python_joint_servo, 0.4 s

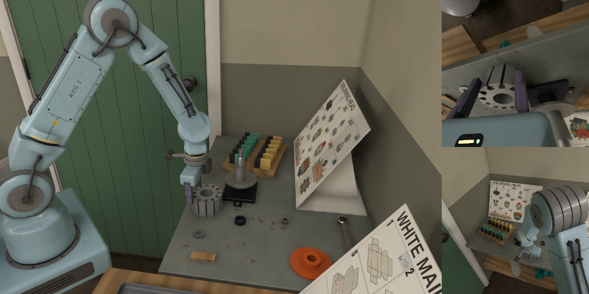R joints 4 32 -5 123 -1 29 30, 473 -59 44, 0 0 -100, 78 63 0, 60. Torso joints 480. Camera 63 -749 606, 52 71 -47, 81 -59 -1
arm.servo_j([0.078, 0.562, -0.083, 2.154, -0.016, 0.498, 0.520])
arm.gripper.move(0.060)
torso.move(0.480)

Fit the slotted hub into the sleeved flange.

arm.servo_j([0.085, 0.561, -0.081, 2.157, -0.014, 0.495, 0.515])
